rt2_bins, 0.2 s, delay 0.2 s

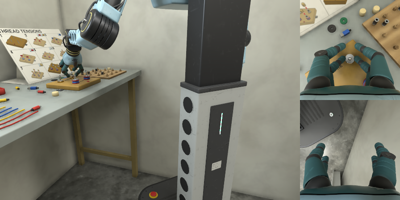R 134 -260 528, 22 -1 -98, 88 -42 20, 112, tips 19 -66 131, 19 66 131, -19 66 131, -19 -66 131. L 437 433 893, 64 10 -77, 15 -99 0, 20, tips 19 18 131, 19 -18 131, -19 -18 131, -19 18 131. Base. Camera -653 503 1076, 86 -40 -31, -42 -91 -1

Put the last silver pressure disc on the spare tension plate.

0 128 128 128 128 128 128 0 128 128 128 128 128 128 128 128 128 128 128 128 128 128 128 128 128 128 209 128 128 128 128 128 128 128 128 128 128 128 128 128 128 128
